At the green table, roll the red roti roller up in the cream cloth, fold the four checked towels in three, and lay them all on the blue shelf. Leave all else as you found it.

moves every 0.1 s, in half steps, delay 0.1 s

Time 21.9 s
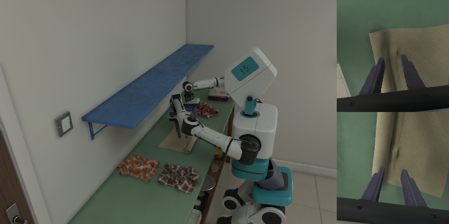C526 R536730681514599495408515536038e601663697 L516730628514599495408515536038e522670559

Re500484504 Le498486499
Re498480504 Le496486498
R500502500e498478504 Le496484498
Re498478504 Le496484498
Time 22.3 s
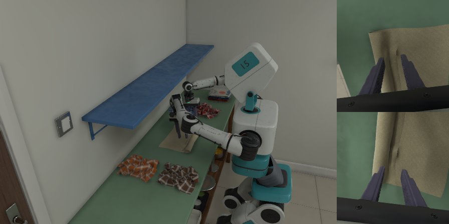C526 R536730681514599495408515536038e601659698 L516731628514599494408515536038e522667558

Re498478504 Le496484500
Re498476504 Le496482498
Re497474503 Le497478501
Re497472503 Le500476500
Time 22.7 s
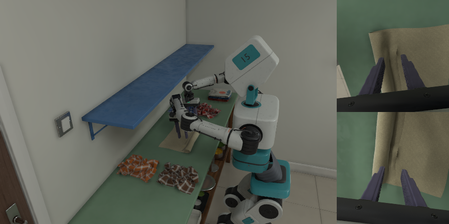C526 R536730681514599495408515536038e600654698 L516731628514599495408515536038e521663558

Re497472501 Le499478502
R500500500e497476501 Le499482502
Re497478501 Le499482502
Re497480501 L499498502e501484503
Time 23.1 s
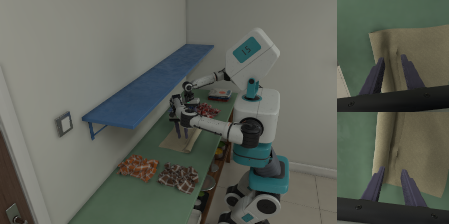C526 R536730681514599495408515536038e599648699 L516731628514599494408515536038e521659558

R500498500e497484501 L500498500e501490503
Re500488500 Le500492500
Re500492500 Le500494500
hold
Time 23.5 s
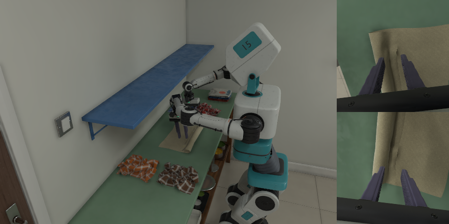C526 R537730681514599495408515536038e598644699 L516731628514599495408515536038e521656559

hold
hold
R502498501499502502540 L500492480501500503500
R504494502501504503540 L500486459
